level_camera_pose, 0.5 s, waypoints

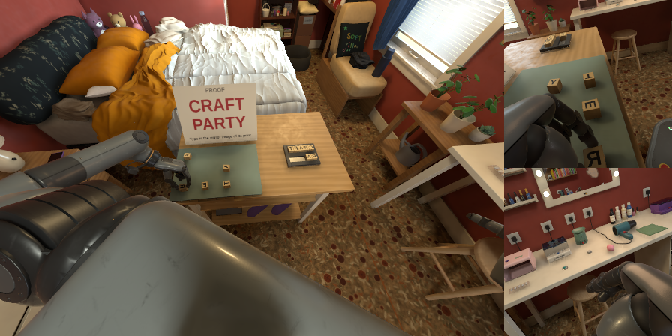R 534 369 70, 39 65 65, 83 6 -55, 96, tips 17 -13 122, 29 106 123, 6 107 125, -18 107 121. L -284 615 308, 11 91 -39, -93 -5 -36, 12, tips 17 -26 123, 25 -66 125, 6 -43 74, -13 -41 66. Base. Head 27 58. Camera 1448, 0 84 54, 100 0 0
R633592267539565565583506445096t500500500i500500500m500500500r500500500 L429654327511591461407495464012t500500500i500500500m500500500r500500500 B500500500 E500500

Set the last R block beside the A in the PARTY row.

L432648328509592461407493463000t501488498i499511497m500500495r500500495
